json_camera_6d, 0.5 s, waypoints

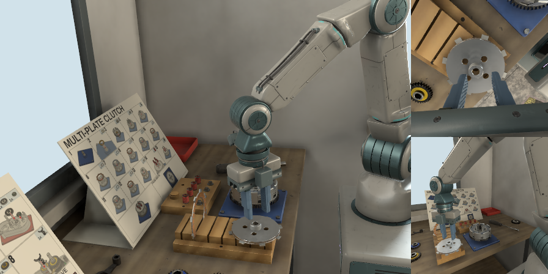R 115 163 930, 11 93 36, 87 -26 42, 36. Base. Camera 1402, -6 -93 -35
{"arm": {"position": [0.115, 0.163, 0.930], "rotation": [-0.481, -0.271, 0.834, 0.870, -0.264, 0.416], "gripper": 0.036}, "base": [0.000, 0.000, 0.000]}

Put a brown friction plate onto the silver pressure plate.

{"arm": {"position": [0.112, 0.151, 0.922], "rotation": [-0.487, -0.286, 0.825, 0.871, -0.226, 0.436], "gripper": 0.036}, "base": [0.000, 0.000, 0.000]}
